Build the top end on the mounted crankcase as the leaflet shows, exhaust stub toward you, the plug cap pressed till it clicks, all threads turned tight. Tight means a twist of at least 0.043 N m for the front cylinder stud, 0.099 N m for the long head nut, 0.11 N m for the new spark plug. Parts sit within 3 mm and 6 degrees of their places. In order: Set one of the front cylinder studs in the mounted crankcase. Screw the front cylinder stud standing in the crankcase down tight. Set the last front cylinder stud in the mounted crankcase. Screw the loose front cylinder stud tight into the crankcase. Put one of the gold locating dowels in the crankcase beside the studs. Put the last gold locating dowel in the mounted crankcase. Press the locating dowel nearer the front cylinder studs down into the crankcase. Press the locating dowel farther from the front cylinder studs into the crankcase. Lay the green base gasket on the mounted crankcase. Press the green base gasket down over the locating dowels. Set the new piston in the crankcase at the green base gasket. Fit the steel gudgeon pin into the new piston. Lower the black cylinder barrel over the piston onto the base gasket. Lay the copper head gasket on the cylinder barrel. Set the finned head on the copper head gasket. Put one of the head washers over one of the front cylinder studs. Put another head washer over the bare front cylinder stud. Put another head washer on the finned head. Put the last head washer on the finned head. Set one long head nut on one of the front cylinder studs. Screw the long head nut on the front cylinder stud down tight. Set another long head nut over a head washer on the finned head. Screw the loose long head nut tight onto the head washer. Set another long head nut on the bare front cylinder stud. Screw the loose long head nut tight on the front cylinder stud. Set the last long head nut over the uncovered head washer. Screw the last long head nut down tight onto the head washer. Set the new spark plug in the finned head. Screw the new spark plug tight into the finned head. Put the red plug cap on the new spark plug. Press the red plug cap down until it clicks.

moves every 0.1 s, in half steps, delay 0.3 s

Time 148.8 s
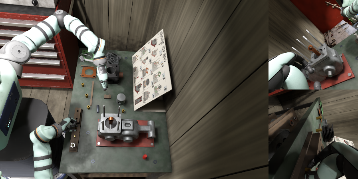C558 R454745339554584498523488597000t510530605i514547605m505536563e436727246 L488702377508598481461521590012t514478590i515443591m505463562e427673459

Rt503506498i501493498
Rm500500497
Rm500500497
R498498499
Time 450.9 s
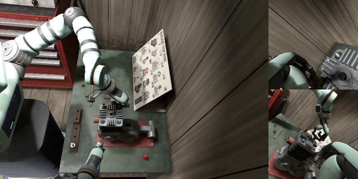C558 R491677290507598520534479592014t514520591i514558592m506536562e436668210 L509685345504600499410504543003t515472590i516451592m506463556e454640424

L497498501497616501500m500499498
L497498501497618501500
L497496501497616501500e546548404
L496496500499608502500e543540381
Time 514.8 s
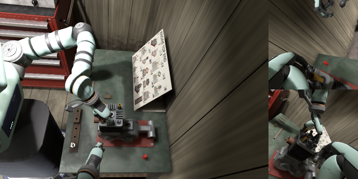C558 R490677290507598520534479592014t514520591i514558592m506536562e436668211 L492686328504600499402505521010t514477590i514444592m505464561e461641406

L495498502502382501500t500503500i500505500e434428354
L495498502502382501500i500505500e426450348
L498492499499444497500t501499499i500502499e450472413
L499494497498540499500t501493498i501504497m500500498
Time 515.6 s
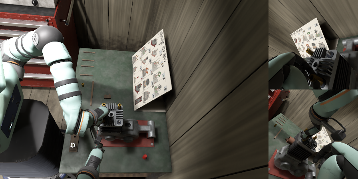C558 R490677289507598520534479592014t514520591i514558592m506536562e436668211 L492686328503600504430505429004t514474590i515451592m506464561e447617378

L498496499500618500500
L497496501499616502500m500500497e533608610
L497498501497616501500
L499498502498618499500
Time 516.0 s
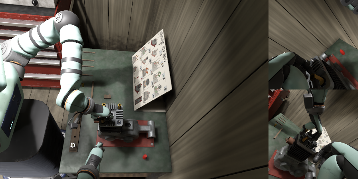C558 R491677290507598520534479592014t514520591i514558592m506536562e436668211 L492686328505600500401505510003t514473590i515451592m506464557e456631407

L499498502498618499500i502509495m500500498
L497496501497618501500
L497496501499618502500
L497498501499618502500
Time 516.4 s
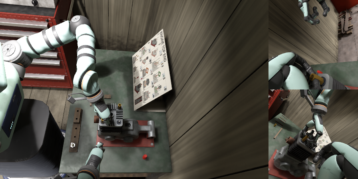C558 R490677289507598520534479592014t514520591i514558592m506536562e436668210 L493686328503600497445504583003t515473590i515451592m506464555e460652420

L497498501497606503500m500499499
L496498500497588503500
L495496502499578502500e515516415
L497496503500560500500e512534418
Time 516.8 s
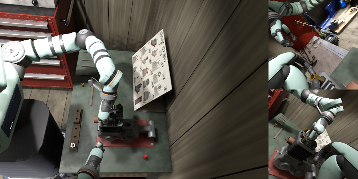C558 R490677289507598520534479592014t514520591i514558592m506536562e436668211 L493686327499600496529504596002t515472590i516451592m506464553e466663408

L497498501500530500500t501494497i501509495
Lt501493497
Li502510494
Lt501493497i502509495
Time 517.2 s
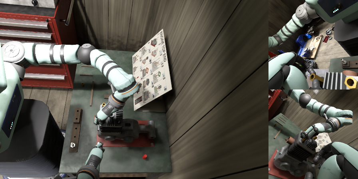C558 R490677289507598520534479592014t514520591i514558592m506536562e436668211 L492686327496600496572505570003t515472590i516451592m506463553e468667395

L498498504500476500500t501496499i501505498
L498498506500430500500t500499500i499501500
L499498506500396500500t500501500i499499500
L499496506498384499500t500502500i499498500e482516586
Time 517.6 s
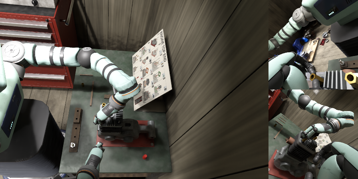C558 R490677289507598520534479592014t514520591i514558592m506536562e436668211 L492686327496600497571505571003t515472590i517451592m506463553e468668396

L498496504498382499500t500503500i499498500
L498496504498382499500t500504500i499498499
L498498504498382499500t500504500i499494499m500501503
L497496503498382499500t500502501i499494499m500500505e491432505
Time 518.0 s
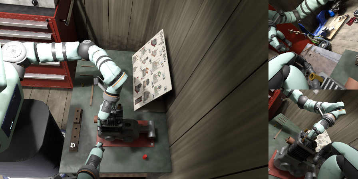C558 R490676290507598520534479592014t514520591i514558592m506536562e436668211 L493686328500600496502504600005t514474590i515448593m506463553e465670414

L495496502498384499500i500497500m500500506
L496496500498384499500m500500505
L496496500498382499500t501496500i501505500m500500505
L496496500500382500500t500495500i500506500
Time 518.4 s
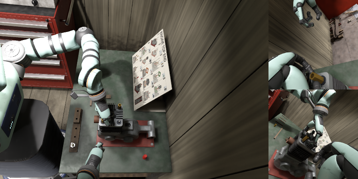C558 R490677290507598520534479592014t514520591i514558592m506536562e436668211 L493686328503600498424504564012t514477590i514443592m506463556e463654416

L495496502500382500500i500506500
L495496502503382499500i501506500
L495496502502382501500t500503500i501506500e436422355
L495496502502382501500i501504500e427444351
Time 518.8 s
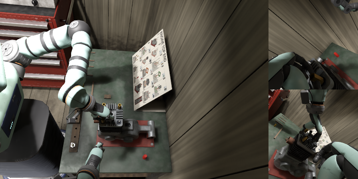C558 R490677289507598520534479592014t514520591i514558592m506536562e436668211 L492686328504600500402504482006t515474591i515447592m506463562e458631395

L496494498501426498500t501498498i500503498e443470395
L498494499498520499500t502492496i501504496m500500498
L498496504499590502500t502490496i502508494m500500497
L498496504499614502500t501492497
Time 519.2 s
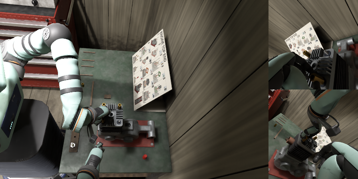C558 R490677289507598520534479592014t514520591i514558592m506536562e436668211 L492686329502600505449506414006t514477591i516452593m506463562e444619368

L499496502498618499500t501491496i501509495m500500497
L498496499498618499500m500500497
L498496499499618502500t501491496e545596628
L498496499499618502500i502509495m500500497
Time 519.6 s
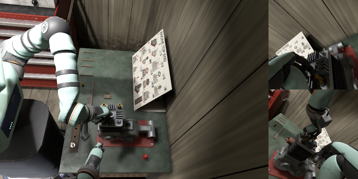C558 R490676290507598520534479592014t514520591i514558592m506536562e436668211 L492686328504600503408505461003t515474590i517452591m506463559e451621391

L497496501498618499500
L497496501498618499500
L497496501497618501500m500500498
L497496501497616501500
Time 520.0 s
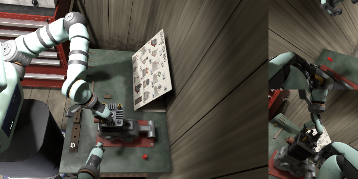C558 R491677290507598520534479592014t514520591i514558592m506536562e436668210 L493686328504600499412504547003t514473590i515452592m506463556e458641416

L497496501497616501500
L497498501497618501500
L496498500497612501500
L496496500497594501500
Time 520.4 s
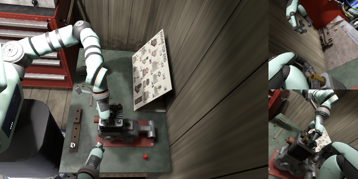C558 R490677289507598520534479592014t514520591i514558592m506536562e436668210 L493686327501600496480504598003t514472590i516451592m506463554e463659417

L495496502499580502500e515512415
L495496502500550500500t501495498i501507497e511538429
L498498504500476500500t500499499i500502499
L499498506502410501500t500501500i500499500e494538565
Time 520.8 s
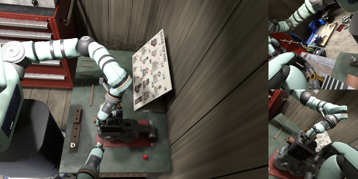C558 R490677289507598520534479592014t514520591i514558592m506536562e436668211 L492686327497600496555505584003t514472590i516451592m506463553e468664401

L499496506500386500500i500498500
L500498504498382499500t500503500i500498500
L498496504498382499500t500503500i500498499
L497496503498382499500t500505500i499494499m500500502e483448539
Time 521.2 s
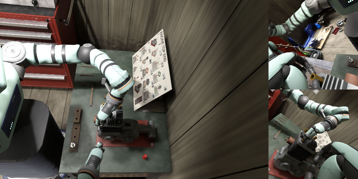C558 R490677290507598520534479592014t514520591i514558592m506536562e436668211 L492686327498600496529504596004t514473590i516450593m506463553e466671409

L495496502498382499500t500503501m500500505
L496496500498382499500i498496499
L497496501498382499500i499499500m500500505
L497496501498382499500t501497500i500505500m500500505
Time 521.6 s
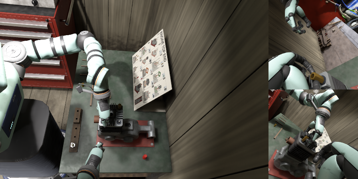C558 R490677290507598520534479592014t514520591i514558592m506536562e436668211 L493686328502600497443504582010t514477590i516445592m506463554e463660418

L495496502498382499500t500495500
L495496502501384498500i500505500
L495496502503382499500t500497500i500505500
L493498501502382501500t500503500i500505500e445426361
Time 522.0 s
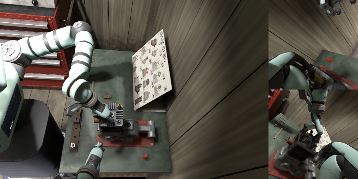C558 R490677290507598520534479592014t514520591i514558592m506536562e436668211 L493686328504600499400504508010t514477591i515445592m506463561e460637402

L495498502502382501500i501505500e431444352
L497494501500396500500t501501499i500501499e433470367
L496492498499442497500t501496498i501503497m500500499
L496494500498482499500t501491497i501506496m500500497
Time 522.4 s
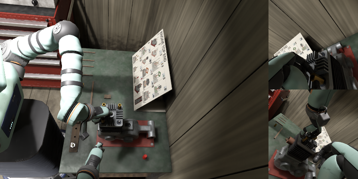C558 R490676289507598520534479592014t514520591i514558592m506536562e436668211 L492686329503600504431505428006t514475591i515450592m506463562e448620373

Lt501491496i502508495
L497496503t501492497i502508496m500500497
L497496501501516498500m500500497
L499498502500560500500t500494498i500506497
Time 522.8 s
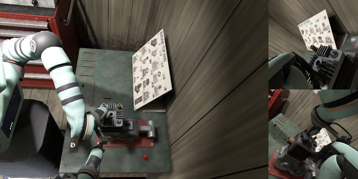C558 R491677289507598520534479592014t514520591i514558592m506536562e436668211 L492686328502600504463505407004t515474590i515452591m506463560e443619364

L500498504500600500500t500497499i499504498m500500497
L500498504500616500500t501497499
L499498502499618502500t501495498i501505497m500500498
L499498502497618501500t501494498i501506497m500500498
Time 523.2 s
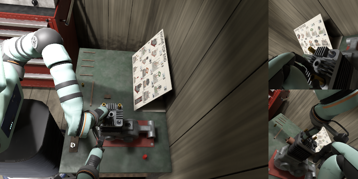C558 R490676289507598520534479592014t514520591i514558592m506536562e436668211 L492686328503600504437505423003t514473590i516452591m506463557e446617376

L497498501498618499500t500493497i501507496m500500498
L497498501498618499500i501508496
L497498501498618499500t500492496i502509495m500499498
L499496502498618499500
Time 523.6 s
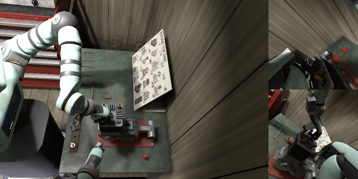C558 R490677290507598520534479592014t514520591i514558592m506536562e436668211 L492686328504600500400504501003t515473590i515452591m506463555e455629404

L499496502500616500500
L499496502498616499500
L497498501497618501500
L497498501497618501500
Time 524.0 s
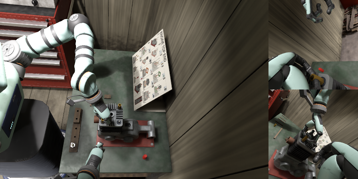C558 R490677289507598520534479592014t514520591i514558592m506536562e436668210 L493686328503600497437504578003t515473590i516451592m506462553e460648420

L497496501497612501500
L497496501497592501500
L497496503497574501500
L495496502500568500500t501493497e513522419
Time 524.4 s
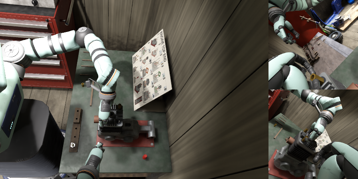C558 R490677289507598520534479592014t514520591i514558592m506536562e436668211 L492686327499600496520504598003t515472590i516451592m506462552e466662410

L497498503500518500500t500497499i500505498e510548456
L498498504500442500500t501500500i500500499
L499498506502396501500t500501500i500499500e488532578
L499498506500384500500t500502500i500498500
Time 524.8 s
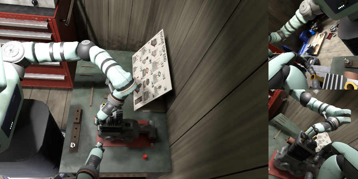C558 R490677289507598520534479592014t514520591i514558592m506536562e436668211 L492686327497600496566505575003t515473590i516451592m506462552e468668398

L500498504498382499500t500503500i500498500
L499498502498382499500t500504500i500497500e481460553
L497496503498382499500i499495499m500501504
L495496502498382499500i499495499m500501505
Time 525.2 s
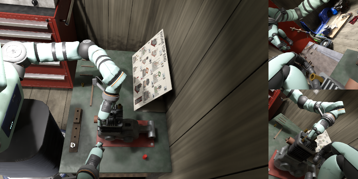C558 R490676290507598520534479592014t514520591i514558592m506536562e436668211 L493686328500600496498504600006t515474590i516448592m506462552e465669415

L495496502498384499500t500501501i499497500m499500506
L496496500498382499500i499501500m499500507
L496496500498382499500t500496501i500505500
L497496501500382500500t500495500i500505500
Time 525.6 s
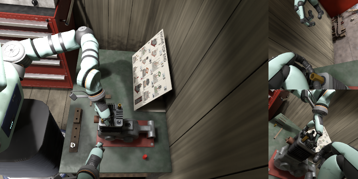C558 R490677290507598520534479592014t514520591i514558592m506536562e436668211 L493686328504600498421504561011t515477590i515443592m506463556e462652415

L497496503500382500500i501505500
L495496502502382501500i501505500
L493498501502382501500t500503500i501505500e437432357
L495498502502382501500i500505500e427452351
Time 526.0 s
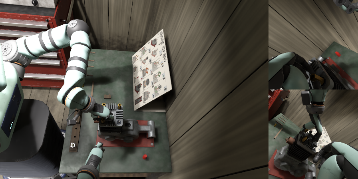C558 R490677289507598520534479592014t514520591i514558592m506536562e436668211 L493686328504600501403504477007t515474591i515447592m505463562e457630393

L498492499501444498500t501499499i500502499e448472414
L499492497498540499500t501494498i500504497m500500498
L498498506497598501500t501490496i502508494m500500497
L498496506497616501500
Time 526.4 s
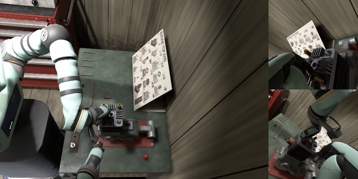C558 R490677289507598520534479592014t514520591i514558592m506536562e436668211 L492686328502600505451506413007t514477591i515452593m505463562e444618368

L497496501500618500500t501491496i502508496m500500497
L498496499500618500500e551578635
L498496499498618499500m500500497
L497498501498618499500i501509495
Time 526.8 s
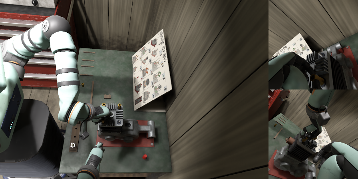C558 R490677290507598520534479592014t514520591i514558592m506536562e436668211 L492686328504600502406505465003t515474590i516452591m505463559e451621392

L497498501500618500500i500509495m500500498
L497496501499618502500t501492496m500500498
L497496501497618501500
L499498502497616501500m501500498
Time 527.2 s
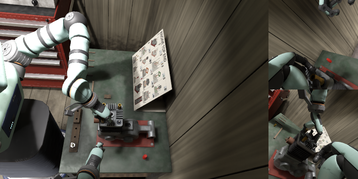C558 R491677290507598520534479592014t514520591i514558592m506536562e436668210 L493686328504600498414504551002t515472590i518452592m505463556e458642416

L499498502497618501500
L497498501497618501500
L497498501497606501500m500499499
L497496501497590501500
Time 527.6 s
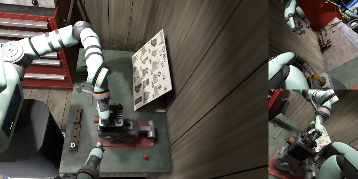C558 R490677289507598520534479592014t514520591i514558592m506536562e436668210 L493686327501600497485503599003t515473590i515451592m505463554e463659417

L495496502499580502500e516520413
L497496503499560502500e512536416
L499498502499530502500
hold
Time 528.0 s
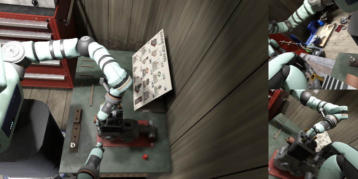C558 R490677289507598520534479592014t514520591i514558592m506536562e436668211 L492686327498600496557505582003t515472590i515451592m506462553e468664400

hold
Lt500493497
Lt500496498i501505497
Lt500499500i500501500
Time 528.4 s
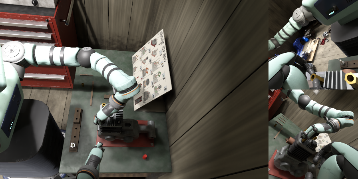C558 R490676290507598520534479592014t514520591i514558592m506536562e436668211 L492686327496600496572505569003t515472590i515451592m506462553e468667394

Lt500501500i500499500
Lt500502500i500498500
Lt500503500
Lt500504500i500498499
Lt499505500i499493499m500501503
Lt499503501i499493499m500501506
Li499496500m500502506
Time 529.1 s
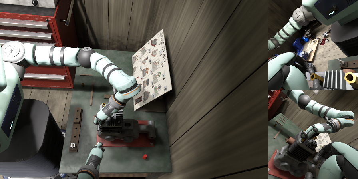C558 R490677289507598520534479592014t514520591i514558592m506536562e436668211 L492686327496600497572505569007t515474590i515448593m506462553e468667394

Lm500500506
L497498503500480500500i500501500
L497500503500438500500
L498502506500406500500m500500502
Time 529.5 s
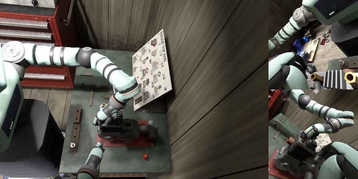C558 R490677289507598520534479592014t514520591i514558592m506536562e436668211 L492686327496600496572505569012t515478591i514442592m506464559e468667394

L499498506498396499500e485520581
L498496506498394499500
L497496503498394499500
L497498501498396499500e485460539
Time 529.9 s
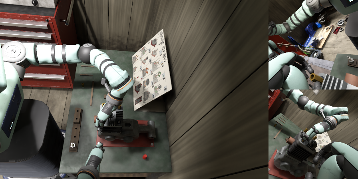C558 R490677290507598520534479592014t514520591i514558592m506536562e436668211 L493687327498600496529504596012t514478591i514443592m506463562e466671409

L497498501500396500500
L498496504500394500500
L498496504498394499500
L497496503498394499500
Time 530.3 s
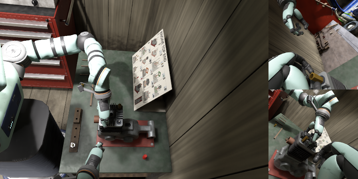C558 R490677290507598520534479592014t514520591i514558592m506536562e436668211 L492687328502600496451504587012t514478591i514443592m506463563e463662418

L496496500500394500500
L496496500500394500500
L496496500500392500500
L495496502500392500500
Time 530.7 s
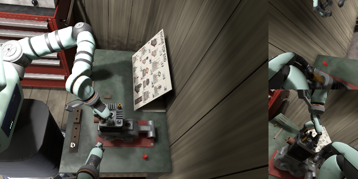C558 R490677290507598520534479592014t514520591i514558592m506536562e436668211 L492687328505600499404505526012t514478591i514443592m506463563e461642407

L495496502502394501500
L496496500502414501500t500495500i501505500e451450392
L496494500500456500500
Li501505500
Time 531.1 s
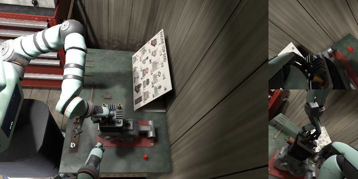C558 R490677289507598520534479592014t514520591i514558592m506536562e436668211 L492687329504600502415505448012t514478591i514443592m506463563e454625384

Li500505500
L498498504500500500500t500502500i500505500
Lt500503500i501505500
Li501505500
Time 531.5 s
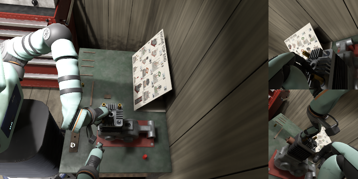C558 R490677289507598520534479592014t514520591i514558592m506536562e436668211 L492686328503600504433505425006t515474591i515448592m506463563e449621376

Lt500496498i501504498
Lt502482491i503515489m500500498
Lt504472482i506523478m500500497
L496496500500510500500t505470478i507525474
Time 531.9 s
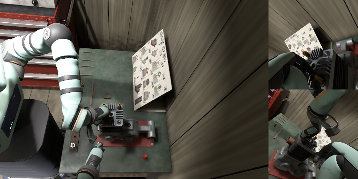C558 R490677289507598520534479592014t514520591i514558592m506536562e436668211 L492686329503600504434505425006t515477591i516452593m506463563e449621376

L497496501500530500500t505469477i507527473m500500497
L497498501500544500500t505470476m500500497
L499498502500550500500i508528472
L498498504500552500500i508528471m500500497
